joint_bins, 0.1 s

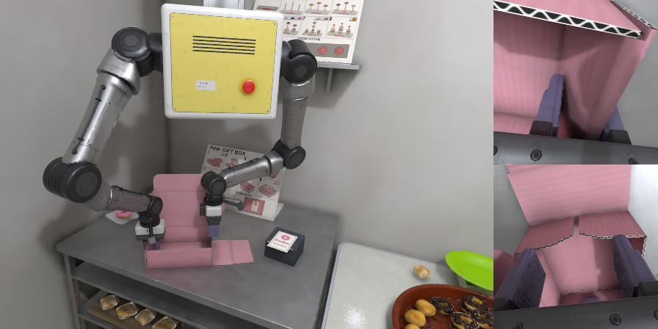R joints 26 13 -114 103 19 -81 22, 85 6 111, 0 0 -100, -100 1 0, 70. L joints -34 24 -27 100 5 -58 32, 89 224 34, 0 -3 -100, 2 100 -3, 26. Torso joints 695. Base. Camera -911 87 722, 92 -18 -34, -17 -98 5

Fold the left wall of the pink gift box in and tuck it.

128 128 128 128 128 128 128 191 128 128 128 128 128 128 128 17 128 128 128 128
